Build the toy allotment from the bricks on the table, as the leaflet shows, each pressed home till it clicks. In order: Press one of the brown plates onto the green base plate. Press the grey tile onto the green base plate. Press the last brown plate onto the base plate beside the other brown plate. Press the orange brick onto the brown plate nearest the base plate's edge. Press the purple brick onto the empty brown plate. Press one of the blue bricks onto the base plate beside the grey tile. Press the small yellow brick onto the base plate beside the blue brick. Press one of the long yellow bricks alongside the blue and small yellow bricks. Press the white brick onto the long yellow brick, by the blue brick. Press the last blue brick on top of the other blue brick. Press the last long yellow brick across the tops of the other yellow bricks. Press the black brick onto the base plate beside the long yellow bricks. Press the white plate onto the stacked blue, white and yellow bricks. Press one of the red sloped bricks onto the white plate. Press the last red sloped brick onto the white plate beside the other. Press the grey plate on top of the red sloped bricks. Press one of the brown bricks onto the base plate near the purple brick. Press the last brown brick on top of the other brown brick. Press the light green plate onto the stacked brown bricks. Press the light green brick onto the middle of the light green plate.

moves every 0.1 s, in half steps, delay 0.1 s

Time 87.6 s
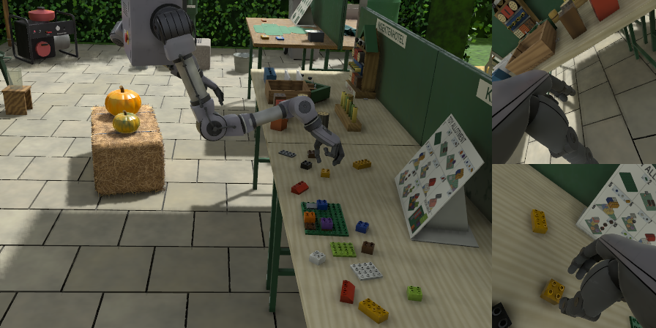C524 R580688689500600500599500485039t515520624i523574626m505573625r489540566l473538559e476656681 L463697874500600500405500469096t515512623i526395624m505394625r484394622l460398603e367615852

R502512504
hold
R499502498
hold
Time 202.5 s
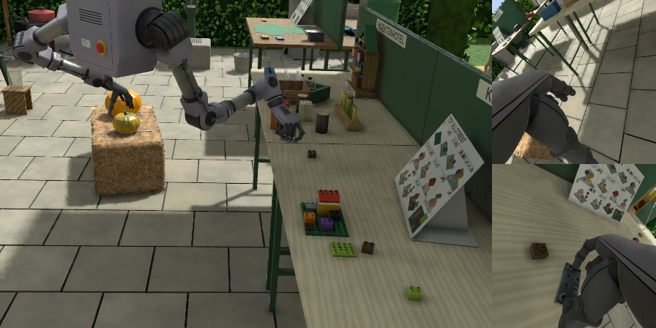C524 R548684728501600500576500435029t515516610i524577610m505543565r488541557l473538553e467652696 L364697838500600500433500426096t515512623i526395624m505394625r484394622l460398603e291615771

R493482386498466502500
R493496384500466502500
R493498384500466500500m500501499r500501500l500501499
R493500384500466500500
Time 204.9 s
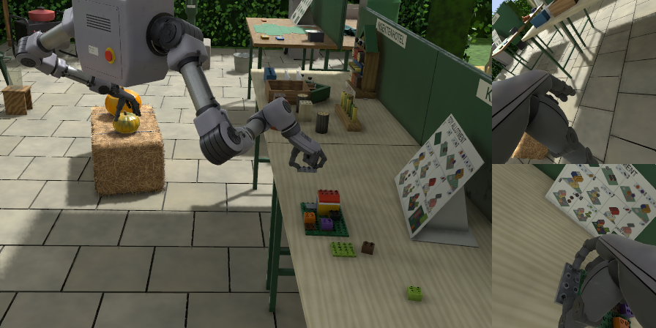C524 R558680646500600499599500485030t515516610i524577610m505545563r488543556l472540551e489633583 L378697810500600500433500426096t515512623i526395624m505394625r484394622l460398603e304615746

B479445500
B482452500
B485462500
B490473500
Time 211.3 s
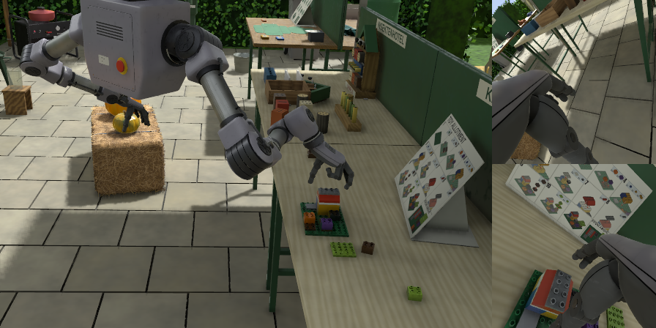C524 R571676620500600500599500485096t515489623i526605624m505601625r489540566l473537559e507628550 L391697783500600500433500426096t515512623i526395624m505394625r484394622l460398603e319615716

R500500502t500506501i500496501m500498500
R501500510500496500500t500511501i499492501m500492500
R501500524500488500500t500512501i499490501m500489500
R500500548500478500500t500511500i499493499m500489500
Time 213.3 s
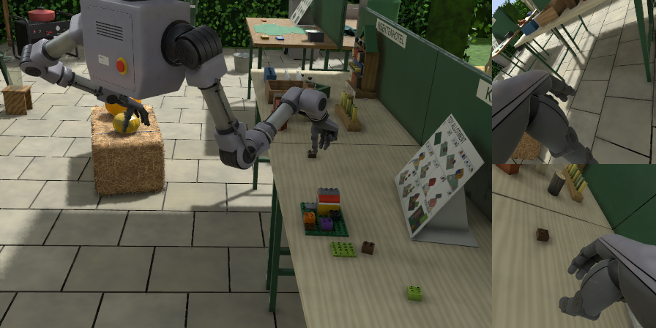C524 R572676693500600499555501583038t515521624i523573626m505573625r489540566l473537560e500656623 L391697783500600500433500426096t515512623i526395624m505394625r484394622l460398603e319615716

R500500589502460500500
R500500589502460498500
R500498591500460498500
R500500591500460500500
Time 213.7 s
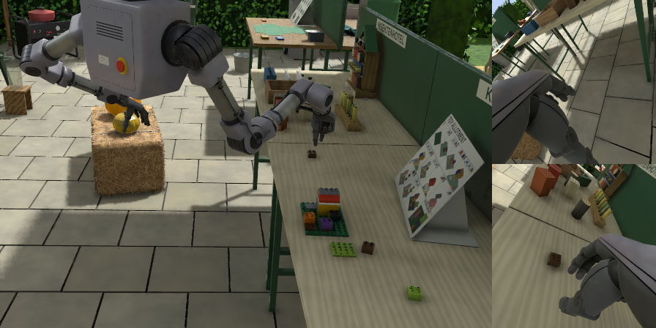C524 R572677711500600500529500596038t515520624i523573626m505573625r489540566l473537560e505649638 L391697783500600500433500426096t515512623i526395624m505394625r484394622l460398603e319615716

R501502587500460500500
R502520579502464500500
R501540567502470500500
R500556542500480500500
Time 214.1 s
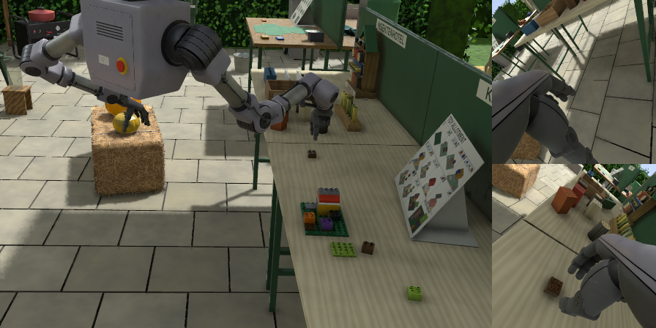C524 R572679729500600500502500600038t515520624i523573626m505573625r489540566l473537560e512638653 L391697784500600500433500426096t515512623i526395624m505394625r484394622l460398603e319615716

R501560524500488500500
R499550510
R500532502
R500514500
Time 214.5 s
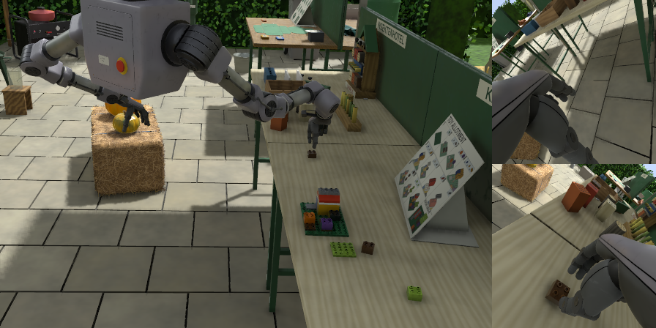C524 R572690734499600499494500600038t515520624i523573626m505573625r489540566l473537560e516630659 L391697783500600500433500426096t515512623i526395624m505394625r484394622l460398603e319615716

hold
hold
hold
R500506500
R500514500
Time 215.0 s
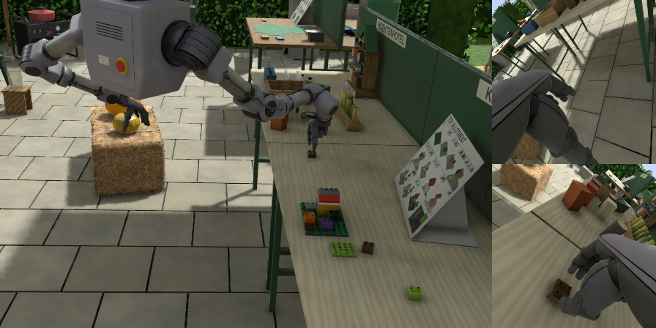C524 R572691734500600500494500600038t515520624i523573626m505573625r489540566l473537560e516630659 L391697783500600500433500426096t515512623i526395624m505394625r484394622l460398603e319615716

R500522500500500498500
R500526500
R500528500
R500522500t500502500i500498500m500498500
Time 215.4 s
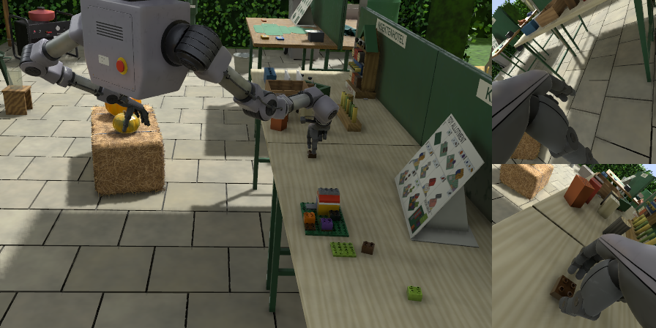C524 R572695734500600500494500600038t515520624i523573626m505573625r489540566l473537560e516629660 L391697783500600500433500426096t515512623i526395624m505394625r484394622l460398603e319615716

R500516500t500505500i499494500m500495500
R500508500t500505500m500495500
R500504500t500505500i499494500m500495500
Rt500499500i500499500m500495500
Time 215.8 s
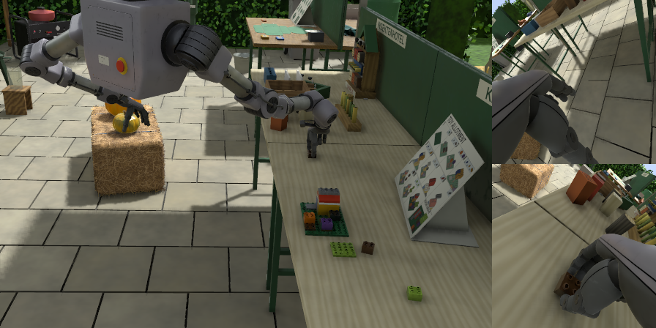C524 R572698734500600500494500600029t515524625i522568626m505569625r489540566l473537560e517627661 L391697783500600500433500426096t515512623i526395624m505394625r484394622l460398603e319615716

Rt500501500i500498500m500499500
Rt501515497i499492498m500495498r500500498l500500498
Rt503529491i499486496m500489495r500500497l500500497
Rt504536486i499482494m500485493r500500497
Rm500485493r500500497l500500497
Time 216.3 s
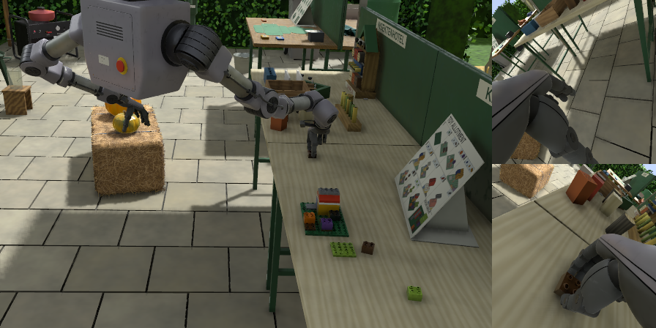C524 R572698734501600500494500600026t515525624i522567626m505567625r489540564l473537558e517627661 L391697783500600500433500426096t515512623i526395624m505394625r484394622l460398603e319615716

Rt504535486i498480493m500483493r500500497
Rr500500497l500500498
Rr500500497l500500498
hold
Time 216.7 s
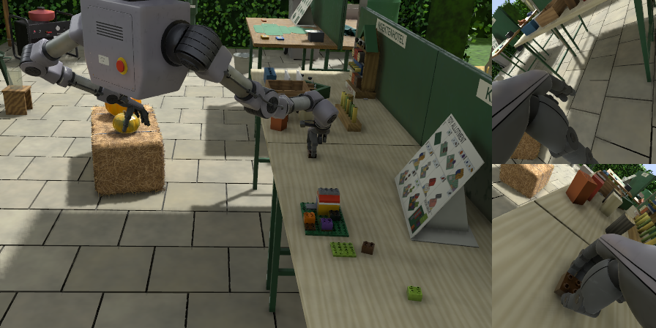C524 R572698734500600500494500600025t514526624i522567626m505567625r489540560l473537555e517627661 L391697783500600500433500426096t515512623i526395624m505394625r484394622l460398603e319615716

Rr500501497l500501498
R498500502
hold
Rr500501499l500501498
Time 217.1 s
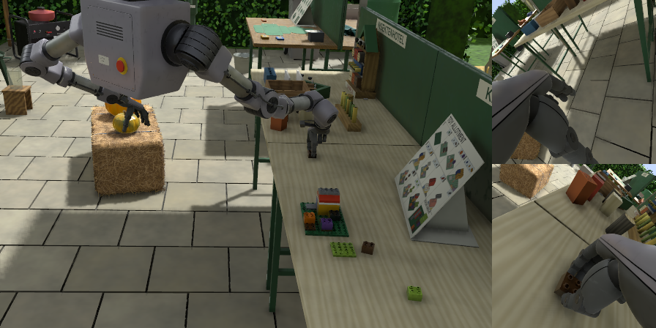C524 R572698734500600500494500600025t514526624i522567626m505567625r488541557l473538553e517627661 L391697783500600500433500426096t515512623i526395624m505394625r484394622l460398603e319615716

hold
R500494498
R500480498
R501456496t505535486r500501499l500501499
R501430492
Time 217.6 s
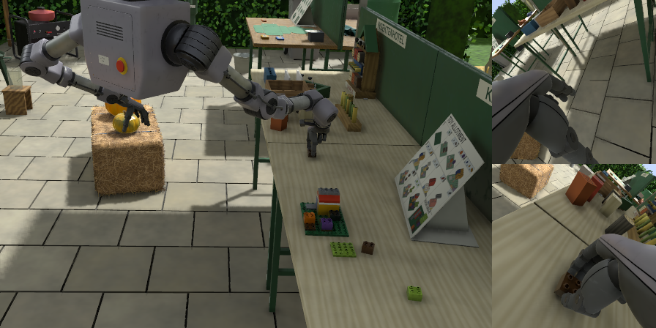C524 R572697734500600500494500600025t514526624i522567626m505567625r488542556l472539551e516629660 L391697783500600500433500426096t515512623i526395624m505394625r484394622l460398603e319615716

R503416478500502500500
R504410458500506500500
R503426450500506502500
R501450460500504502500
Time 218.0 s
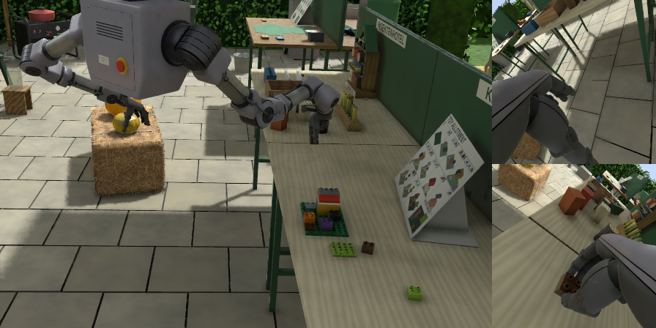C524 R572681729501600500496500600025t514526624i522567626m505567625r488543556l472540550e514635655 L391697784500600500433500426096t515512623i526395624m505394625r484394622l460398603e319615716

R503474476
hold
R500498498
hold
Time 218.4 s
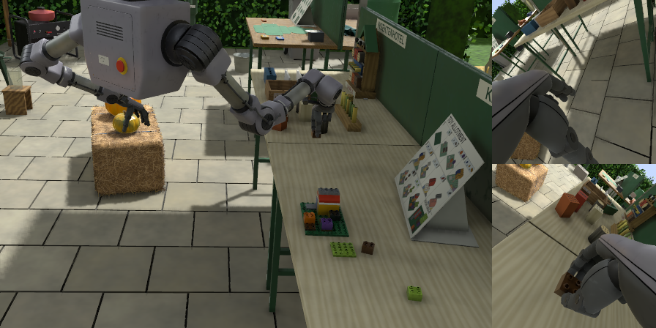C524 R573674724501600500498500600025t514526624i522567626m505567625r488543556l472540550e514638651 L391697783500600500433500426096t515512623i526395624m505394625r484394622l460398603e319615716

hold
B499499500
B495495500
B489489500
B482483500
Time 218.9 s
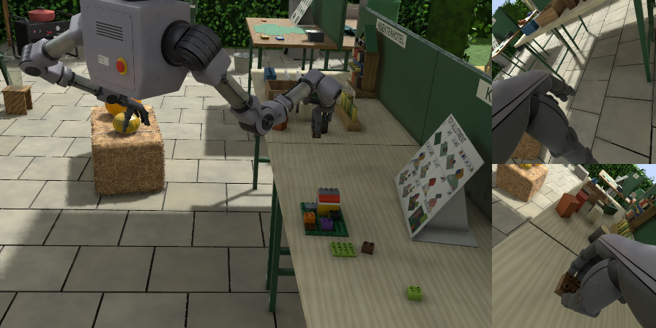C524 R573673723500600500498500600025t514526624i522567626m505567625r488543556l472540550e514638650 L391697783500600500433500426096t515512623i526395624m505394625r484394622l460398603e319615715

B477477500
R500502498500502500500 B471471500
B466466500
R501500496 B461461500
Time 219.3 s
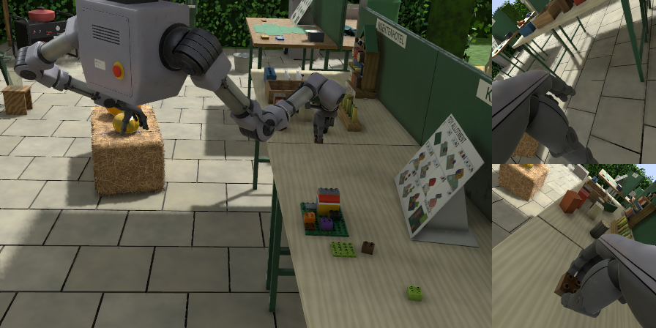C524 R574674708500600500499500600025t514526624i522567626m505567625r488543556l472540550e514638637 L392697768500600500433500426096t515512623i526395624m505394625r484394622l460398603e319615703

B458457500
B455454501
Rt506535485 B452452501
B449450500
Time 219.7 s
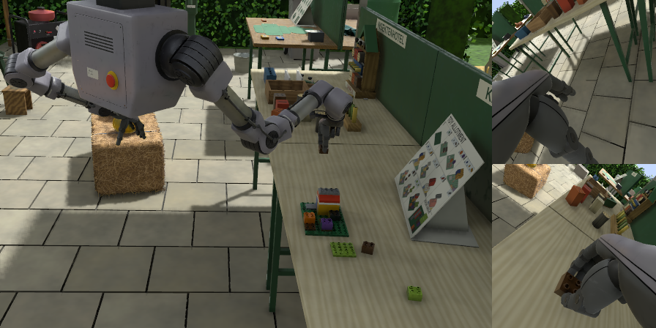C524 R575674683500600500498500600025t514526624i522567626m505567625r488543556l472540550e516638613 L393697742500600500433500426096t515512623i526395624m505394625r484394622l460398603e321615678

B448448500
B449448500
B448447500
B449448500
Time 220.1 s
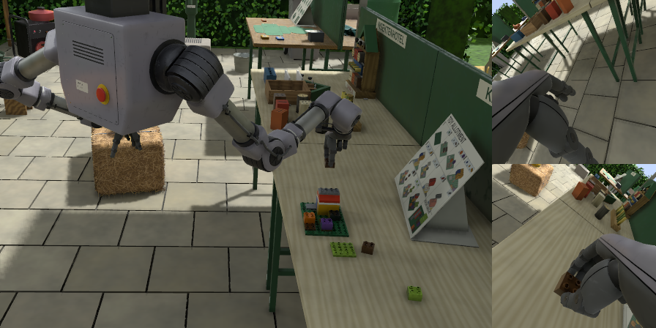C524 R576674652500600500498500600025t515527624i522567626m505567625r488543555l472540550e517638583 L395697712500600500433500426096t515512623i526395624m505394625r484394622l460398603e322615648

B450450501
B453453501
B456456500
B458458500
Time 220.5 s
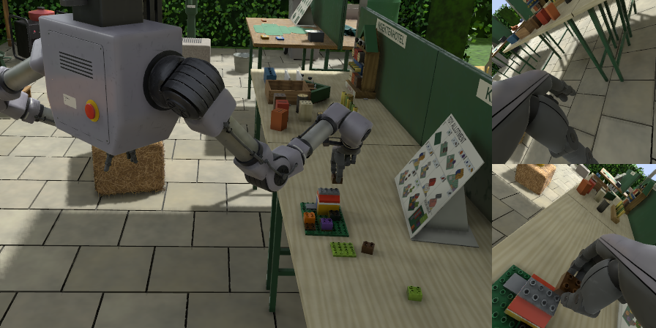C524 R578674626500600500498500600025t515527624i522567626m505567625r488543555l472540550e519638553 L396697685500600500433500426096t515512623i526395624m505394625r484394622l460398603e324615618

B462462500
B467467500
B473473500
B478478500
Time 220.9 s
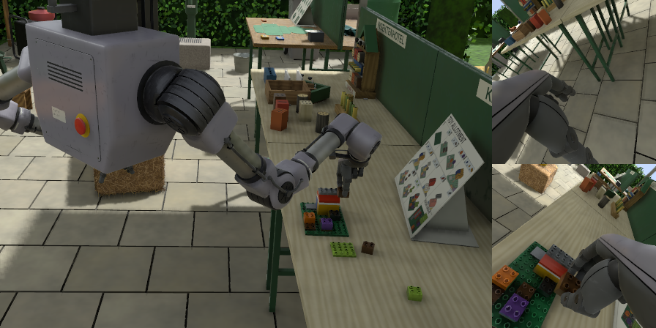C524 R579674603500600500498500600025t515527624i522567626m505567625r488543555l472540550e520638531 L397698663500600500433500426096t515512623i526395624m505394625r484394622l460398603e325615596

B484484500
B489489500
hold
hold
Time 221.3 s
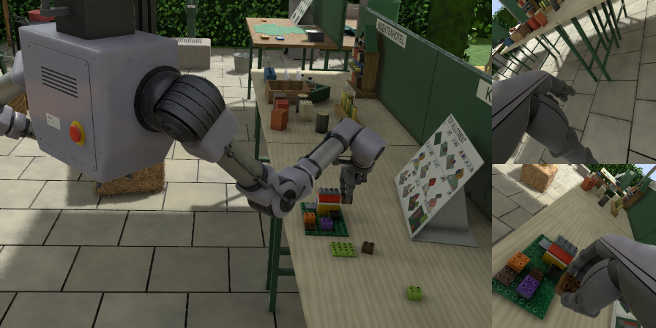C524 R579674593500600500498500600025t515527624i522567626m505567625r488543556l472540550e521638520 L398697653500600500433500426096t515512623i526395624m505394625r484394622l460398603e326615585

hold
hold
hold
hold
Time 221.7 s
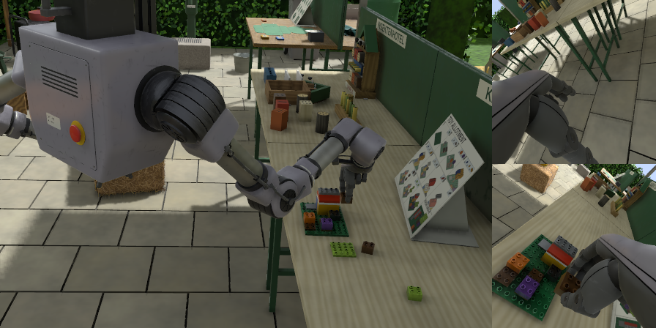C524 R579674594500600500498500600025t515527624i522567626m505567625r488543555l472540550e521638520 L398697653500600500433500426096t515512623i526395624m505394625r484394622l460398603e326615585

hold
R500512498
R501530496
R499554496
